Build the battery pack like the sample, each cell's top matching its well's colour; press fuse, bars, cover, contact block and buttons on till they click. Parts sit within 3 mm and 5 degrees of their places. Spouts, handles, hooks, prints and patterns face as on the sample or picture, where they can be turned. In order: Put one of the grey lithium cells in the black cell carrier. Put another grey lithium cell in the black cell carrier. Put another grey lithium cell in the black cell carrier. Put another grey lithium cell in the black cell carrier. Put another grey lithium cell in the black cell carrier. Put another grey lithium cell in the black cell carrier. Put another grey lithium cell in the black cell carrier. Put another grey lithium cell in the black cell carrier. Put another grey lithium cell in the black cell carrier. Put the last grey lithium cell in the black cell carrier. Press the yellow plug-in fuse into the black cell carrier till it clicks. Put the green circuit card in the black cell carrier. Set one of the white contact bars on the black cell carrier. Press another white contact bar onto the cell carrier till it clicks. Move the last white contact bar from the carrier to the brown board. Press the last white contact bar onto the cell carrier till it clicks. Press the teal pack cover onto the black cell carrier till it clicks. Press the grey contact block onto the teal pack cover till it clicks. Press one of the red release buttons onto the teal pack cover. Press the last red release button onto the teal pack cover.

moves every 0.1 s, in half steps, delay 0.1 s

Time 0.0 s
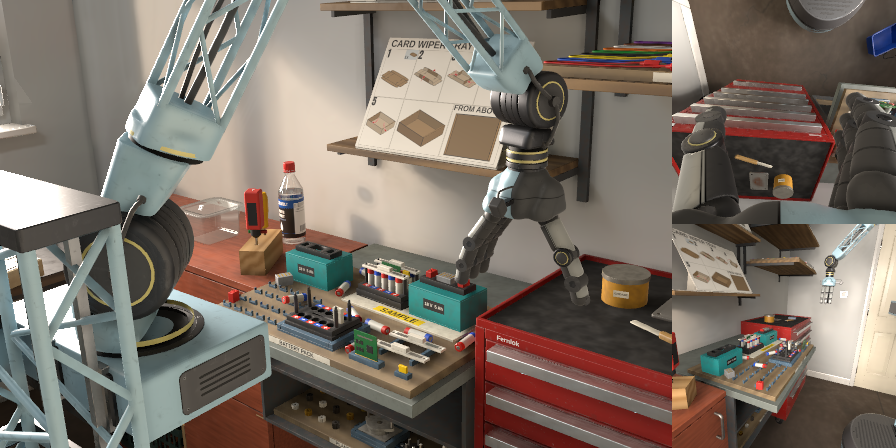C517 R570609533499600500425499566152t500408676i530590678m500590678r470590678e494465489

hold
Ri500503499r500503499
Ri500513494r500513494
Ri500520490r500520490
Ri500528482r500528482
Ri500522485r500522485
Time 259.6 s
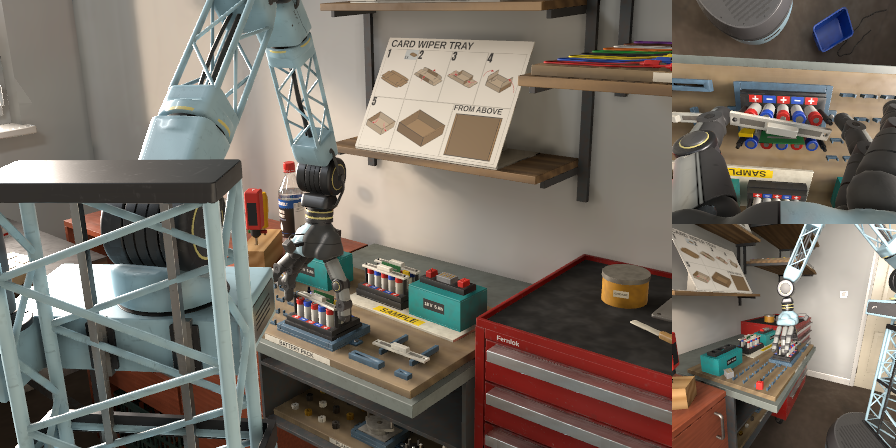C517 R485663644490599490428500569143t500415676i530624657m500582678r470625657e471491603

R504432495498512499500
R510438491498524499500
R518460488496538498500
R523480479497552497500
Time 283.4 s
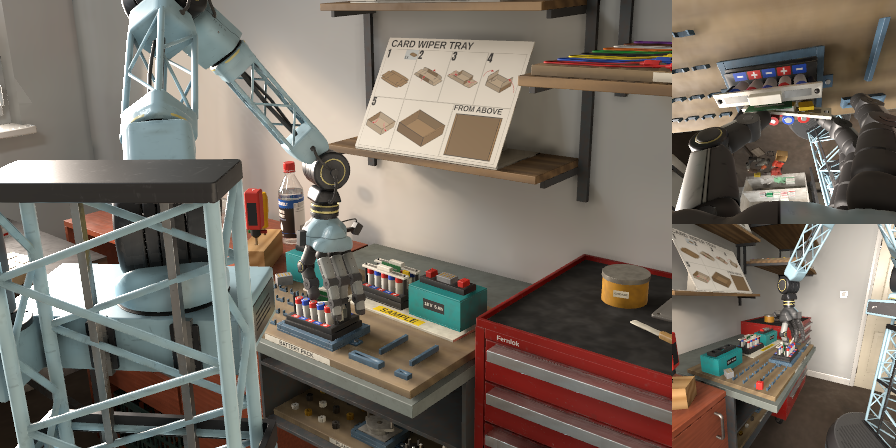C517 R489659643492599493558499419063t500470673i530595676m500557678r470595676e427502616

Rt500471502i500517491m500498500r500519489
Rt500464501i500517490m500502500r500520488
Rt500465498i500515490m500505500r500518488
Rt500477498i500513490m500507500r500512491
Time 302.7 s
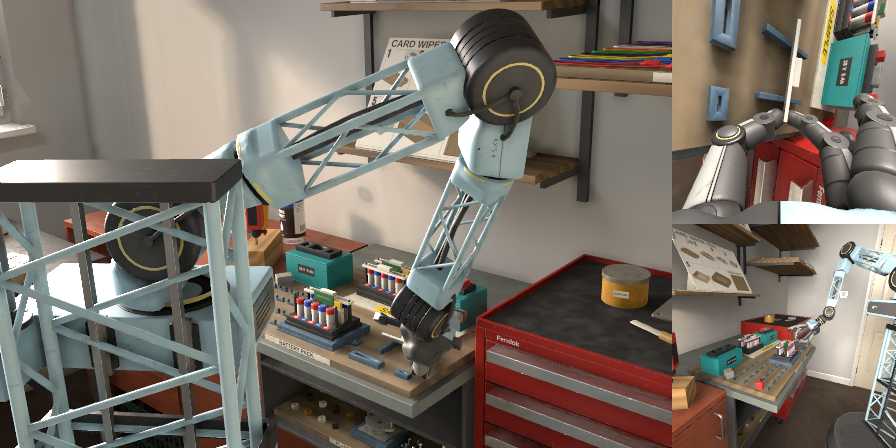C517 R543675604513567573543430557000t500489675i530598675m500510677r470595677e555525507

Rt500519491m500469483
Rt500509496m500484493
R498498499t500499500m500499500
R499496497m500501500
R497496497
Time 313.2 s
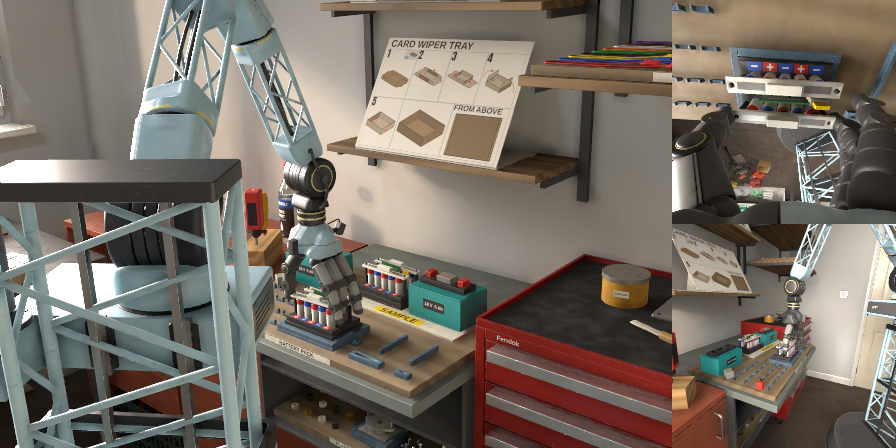C517 R485661643499600500573501431125t500422676i530595676m500571678r470595676e451488605

hold
R500500500
hold
hold
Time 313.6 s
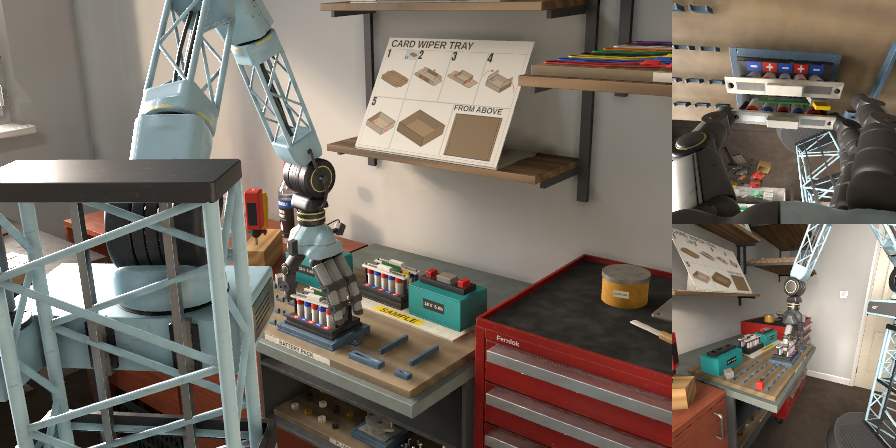C517 R485661643499600500573501431125t500423676i530595676m500571678r470595676e450488606

hold
hold
hold
R503502499t500534502i500499501m500448496
Rt500511502i500499500m500482502
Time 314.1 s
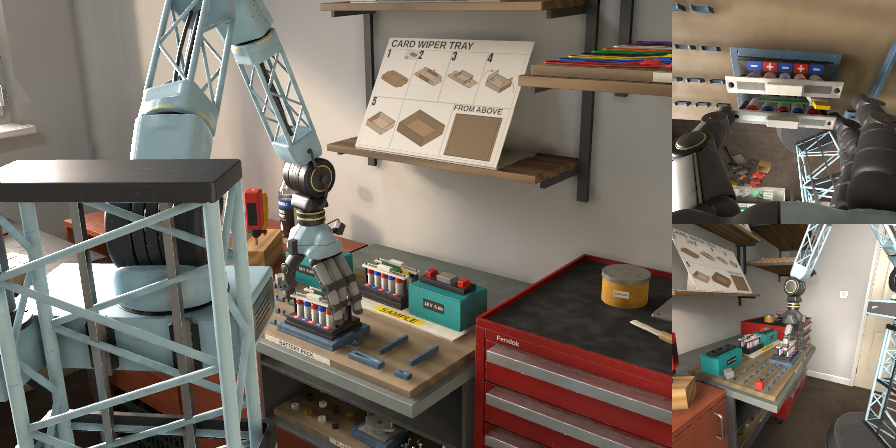C517 R485662643499600500573501431125t500422676i530595676m500571678r470595676e450488605

Rt500499500i500500499m500500501
Ri500501500m500501500
Ri500501500
Rt500501501m500500501
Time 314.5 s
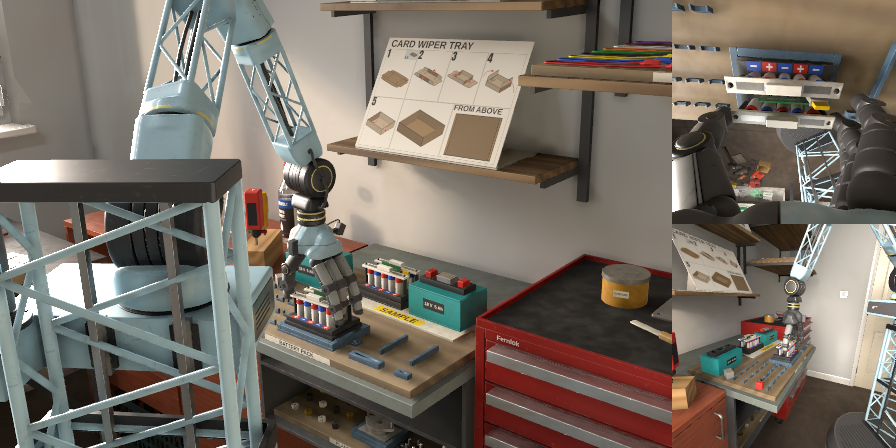C517 R485662643499600500573501432130t500419676i530596675m500573679r470595676e451488605

Rt500499501m500502501
Rt500494501i500509495m500509500r500510495
Rt500491500i500517491m500511499r500519489
Ri500517490r500520488
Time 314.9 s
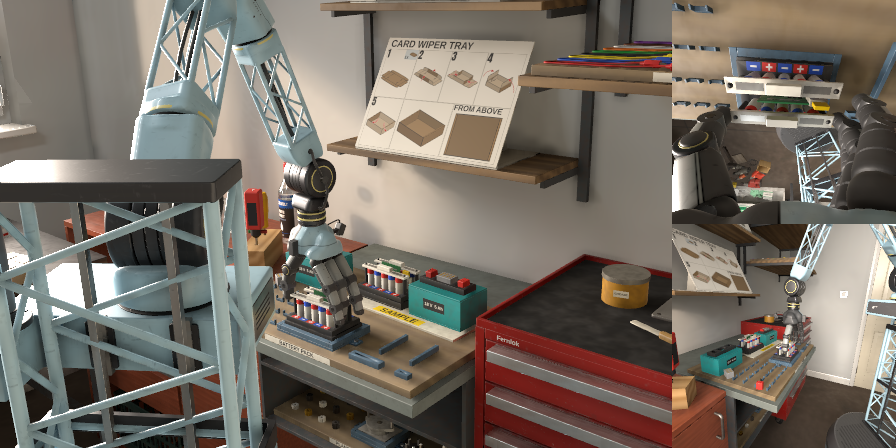C517 R485662643499600500573501432139t500416676i530599674m500579679r470599674e451488605

Rt500498499i500516490r500519487
Rt500502500i500514490m500501500r500513490
R500498500i500511492
R500486500i500506494r500505496
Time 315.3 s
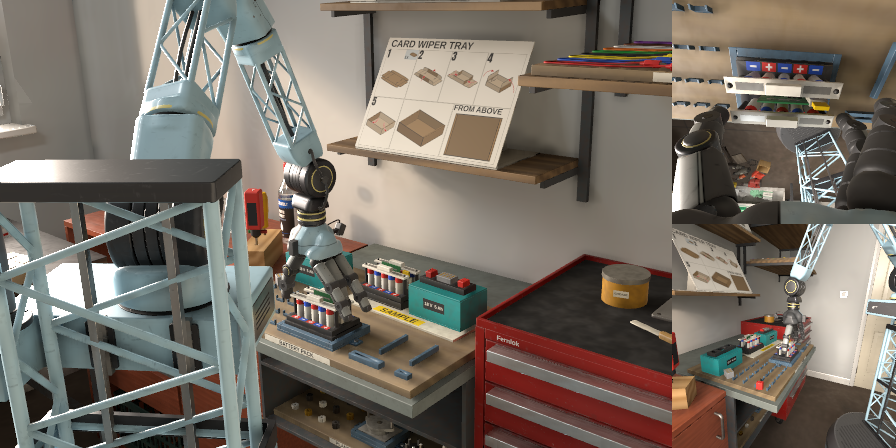C517 R485662643499600500573501432149t500412676i530620661m500585678r470621660e451488605

R500474500i500503497m500499500r500503498
R500476500t500504500m500495500
R498484499t500507500m500492500
R500488500498502499500t500510500m500490500
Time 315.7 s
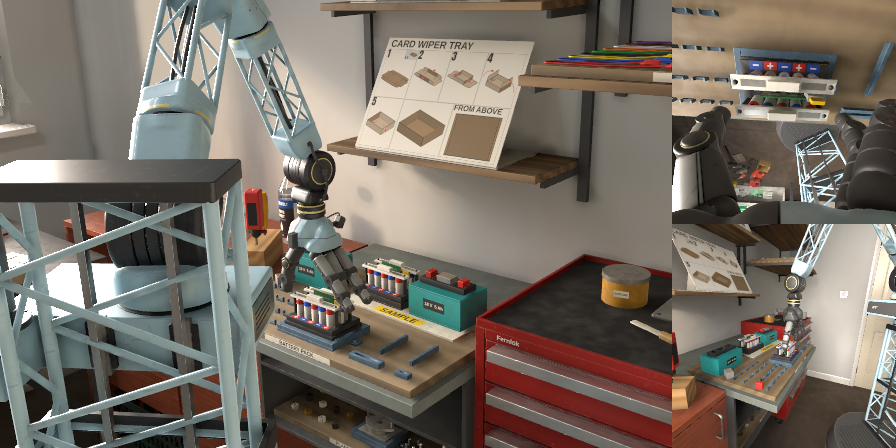C517 R485657643499600500573501432143t500415676i530621660m500582678r470625657e449486603

R500488500499502497500t500510500m500489500
R499492502t500508500m500489500
Rt500506500m500489500
Rt500506499m500489499
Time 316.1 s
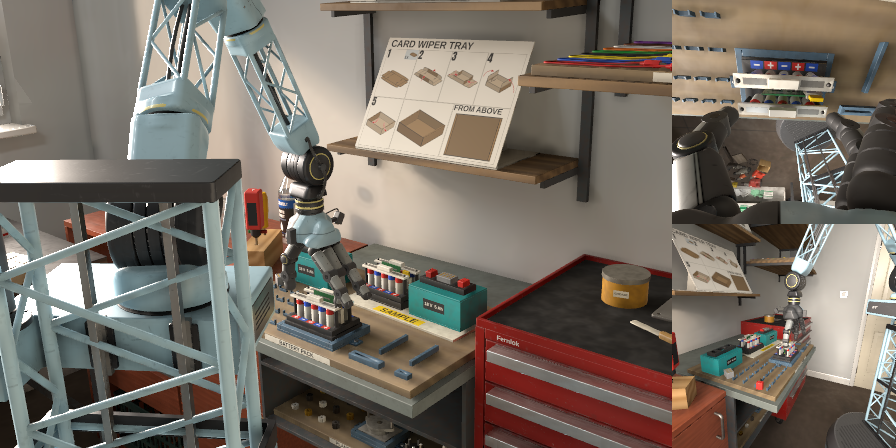C517 R485655643500600500572500431119t500426677i530621660m500569678r470625657e447485602

Rt500506499m500489499
Rt500507499m500489500
Rt500508500m500494501
Rt500509500m500494501
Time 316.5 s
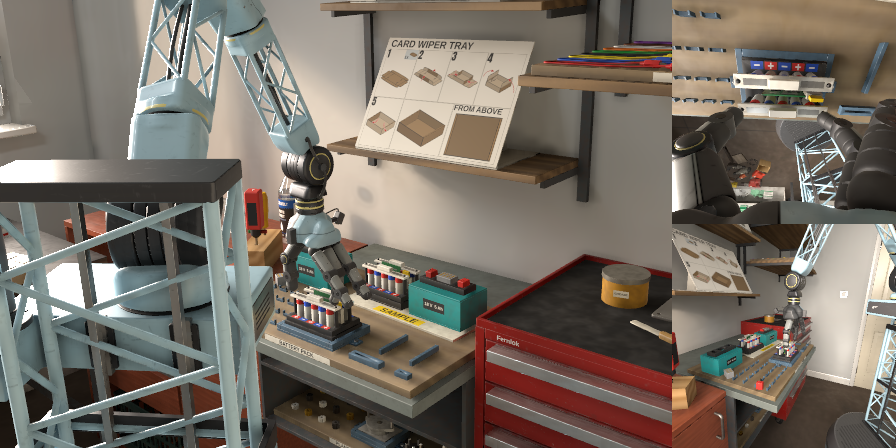C517 R485656643500600500572500431100t500432676i530621660m500556678r470625657e447485602

Rt500510500m500495500
Rt500510500
Rt500509500
Rt500501500i500503497m500494499
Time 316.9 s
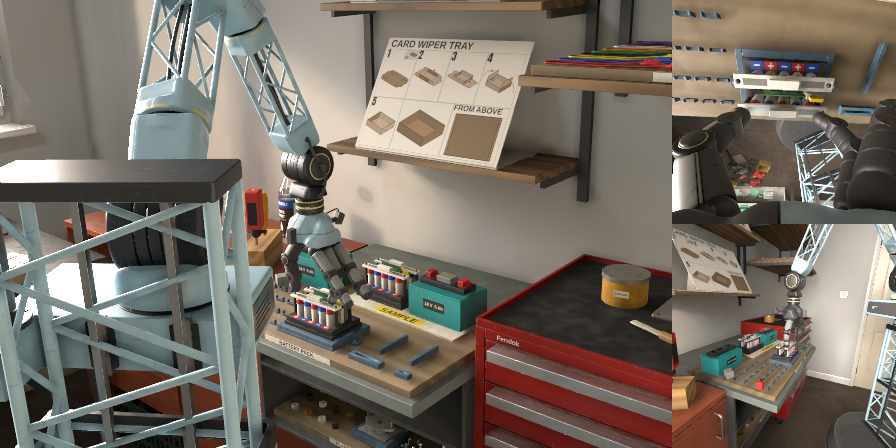C517 R485656643500600500572500431084t500443676i530621660m500551678r470625657e447485602

Rt500512499i500501499m500475496r500495504
Rt500501500i500504497m500500501r500500499
R500506500t500503500m500505501r500501499
R498514499m500513501
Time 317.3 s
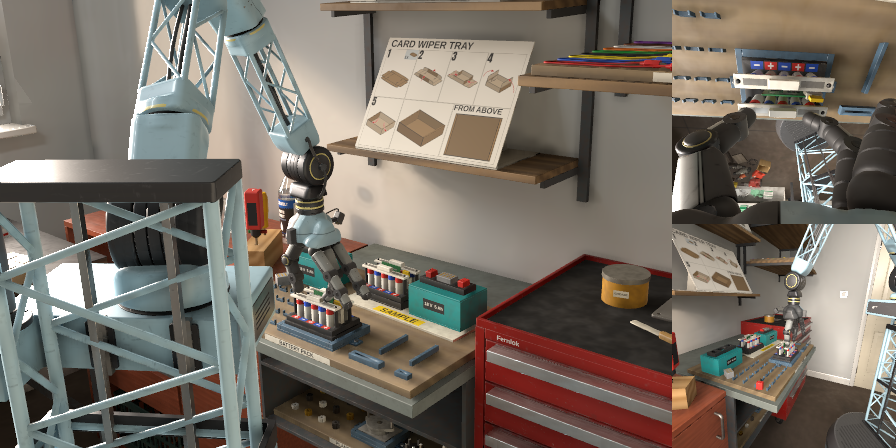C517 R485656643500600500572500431067t500449676i530622660m500540677r470622659e447485602

R499516502m500506500
R500518500m500504500
R500524500m500504501
R500528500m500505501
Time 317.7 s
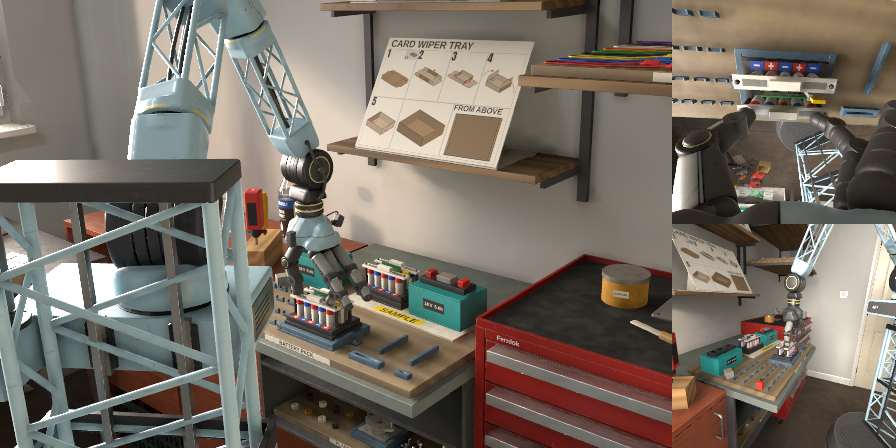C517 R485657643500600500572500431074t500449676i530625657m500547677r470625657e447486604

R500534500m500505502
R500538500m500505503
Rt500499501m500505504
R501536498m500506504
R500528500
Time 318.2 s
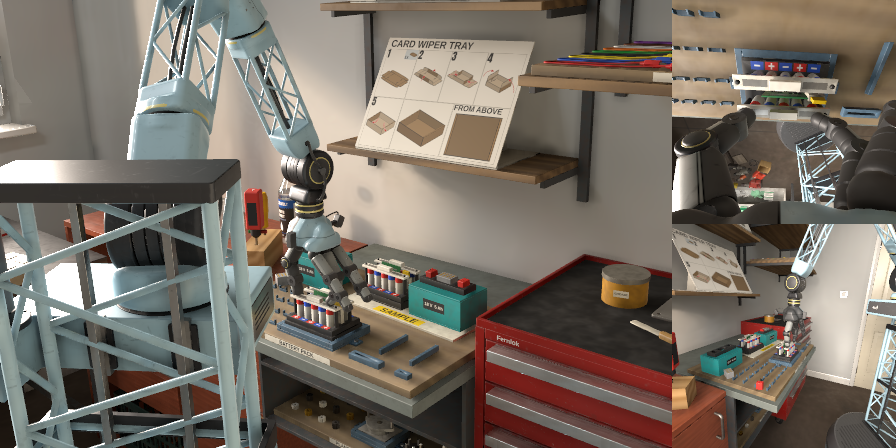C517 R485657643500600500572500431075t500449675i530625657m500547676r470625657e448486604

R500520500m500507504
R500512500m500508504
R501504498
R501496498t500498501m500509503
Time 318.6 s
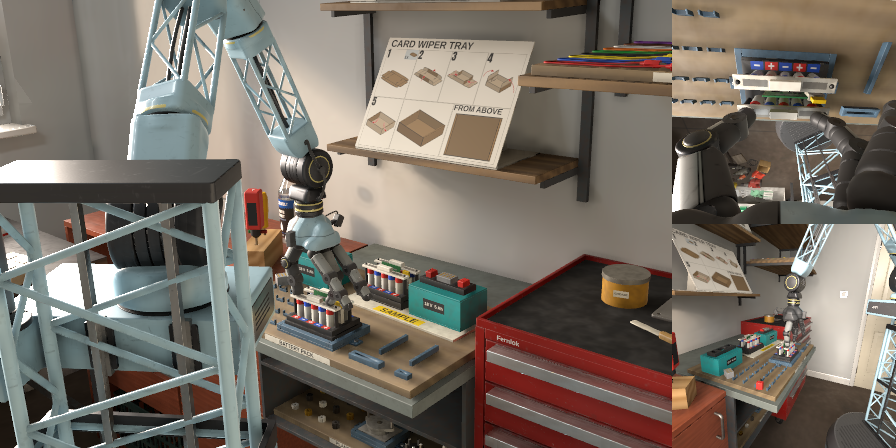C517 R485657643500600499572499431074t500449676i530625657m500547678r470625657e446486604

R503492497
R503494499m500506500
R500496500t500501499m500498498
Rm500497498
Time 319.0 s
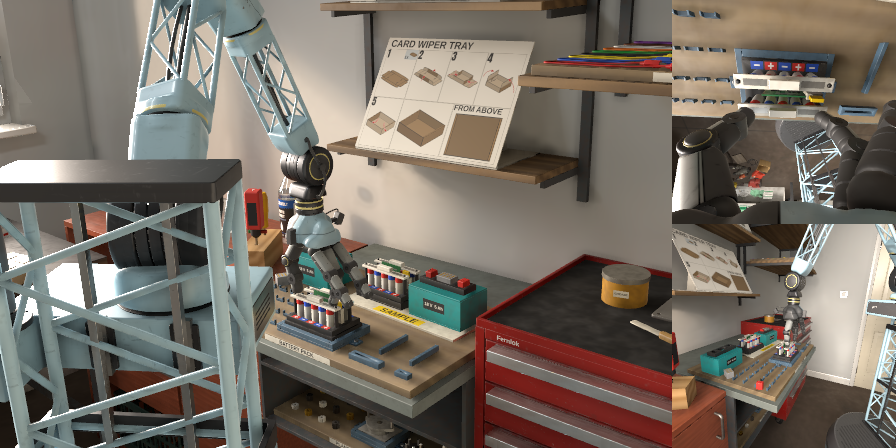C517 R485656643500600499572499431084t500447677i530625657m500555681r470625657e446485603

Rm500495498
hold
R502494501t500502500m500499499
R503478503t500506500m500497500
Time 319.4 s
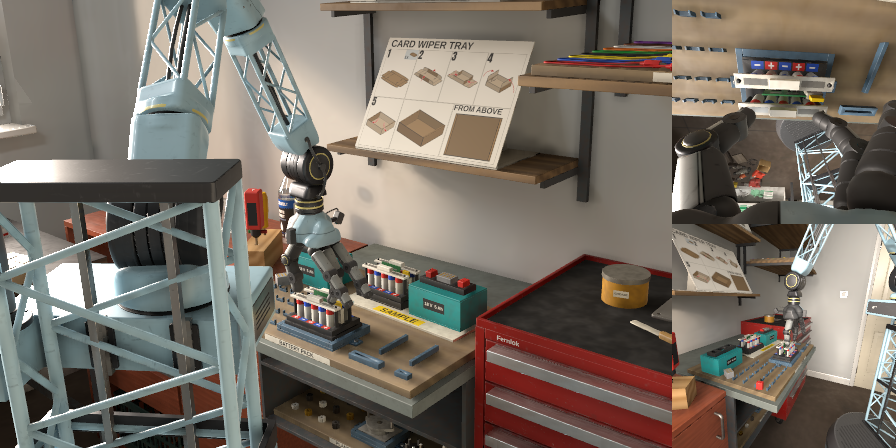C517 R485656643500600500572500431078t500449676i530625657m500550678r470625657e446485602

R508468507t500509500m500494500
R518480518t500511500m500490500
R527500528t500512500m500489500
R528516531t500512500m500488500
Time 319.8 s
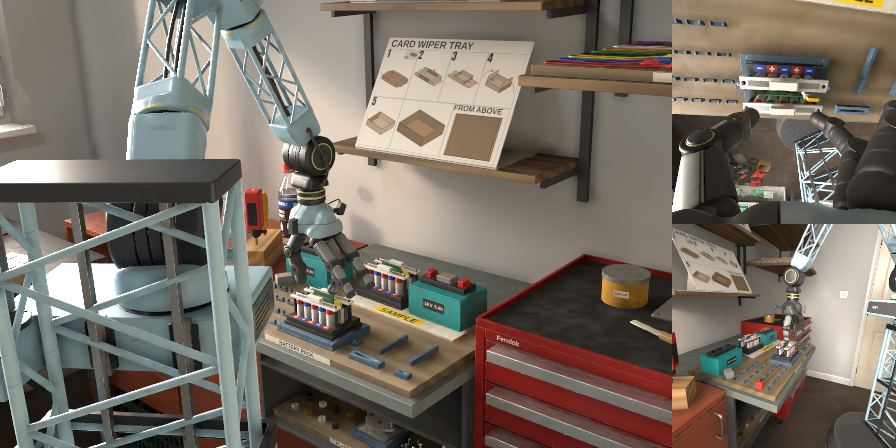C517 R487651645500600500572500431066t500456676i530625657m500545678r470625657e445483600

R523518522t500510500m500488500
R513512512t500505500m500495500
Rt500504500m500495500
Rt500504499i500499501m500493498r500499501
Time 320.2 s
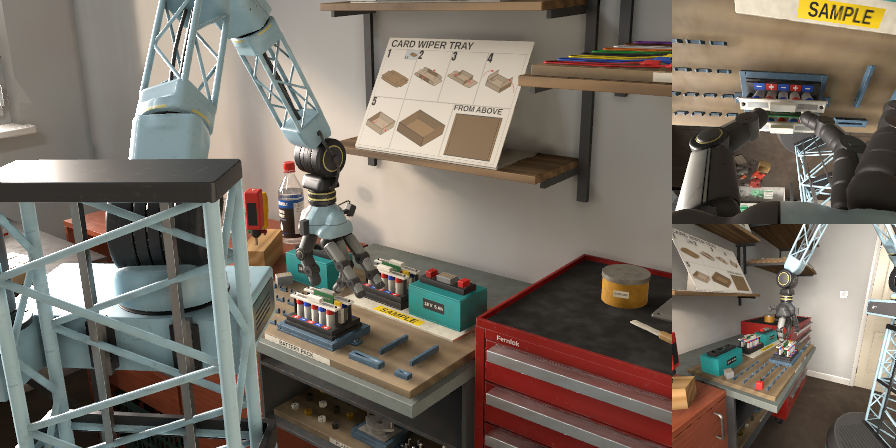C517 R492654650500600499572500431042t500467676i530625657m500532678r470625657e448487605

Rt500500501i500500499m500499500r500500501
Rt500501500i500499500m500498500
Rt500499500i500501499m500501501
hold
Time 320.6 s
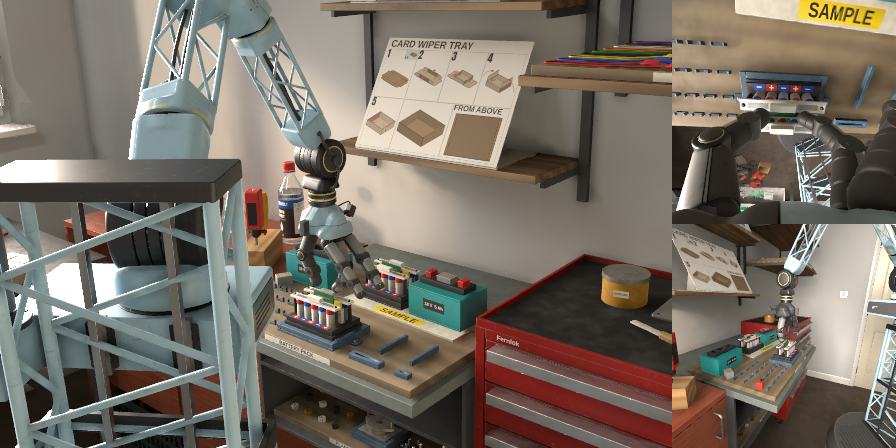C517 R492654650500600500572500431037t500468676i530624657m500529678r470625657e448487605

Ri500501500
Rr500501499
R499506502498498499500
R497510501t500501500
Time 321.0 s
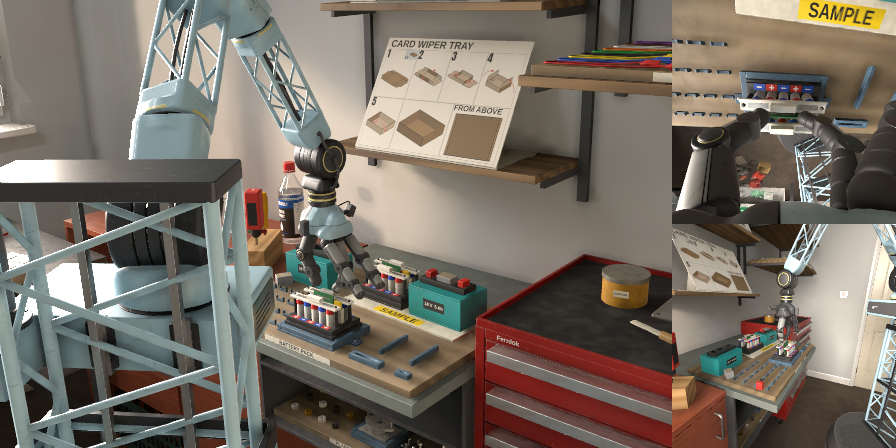C517 R492654650500600500572500431037t500468676i530626656m500529678r470624658e448487605

R497512501r500502498
R499508497
R498504495
R496500494
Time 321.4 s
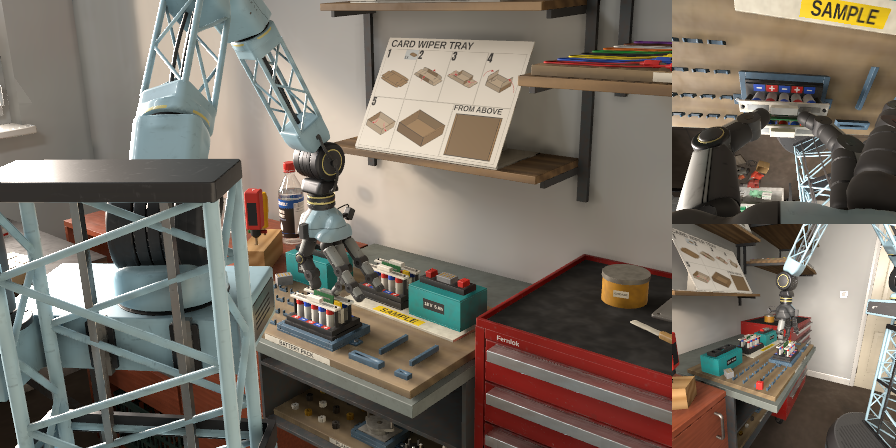C517 R491656650500600499573499432037t500469676i530625657m500529678r470623659e448489606

R495500496
R495500496
R495500496
hold
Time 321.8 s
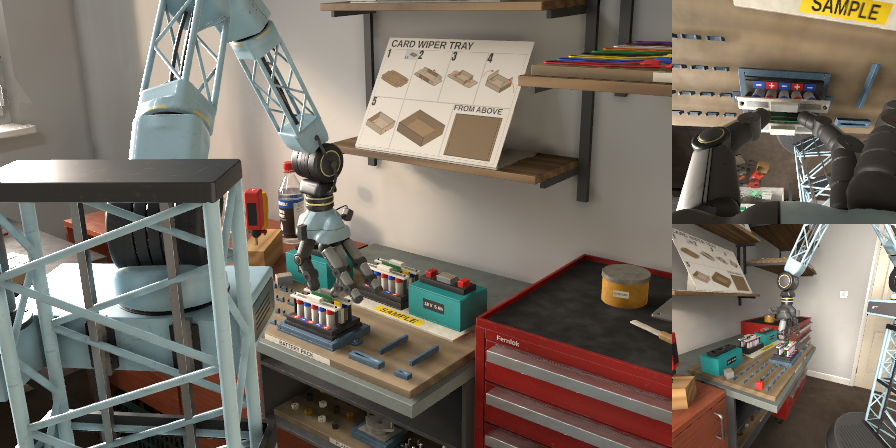C517 R490656649500600499573499432037t500469676i530625657m500529678r470623659e447488606

R499500497
R499500497
hold
hold
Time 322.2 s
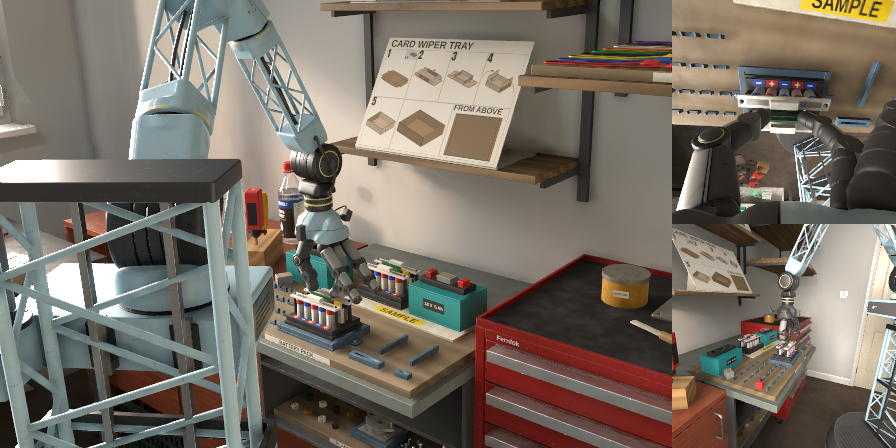C517 R490656649500600499573499432037t500469676i530625657m500529678r470623659e447488605

hold
hold
R502500501
R503498503
R505494504
